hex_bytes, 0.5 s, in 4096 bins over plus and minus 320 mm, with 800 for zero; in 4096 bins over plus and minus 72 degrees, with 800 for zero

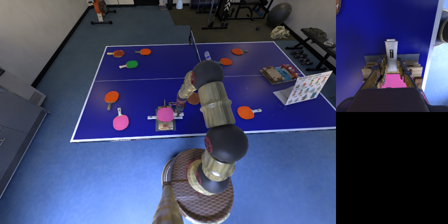R 90 927 503, -7 100 0, 5 0 -100, 29. Base. Head -3 60. Camera 1038, 0 87 49, 100 0 0

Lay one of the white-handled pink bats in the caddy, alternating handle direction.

8007FF82E7F17F97F3FF2800800800800800
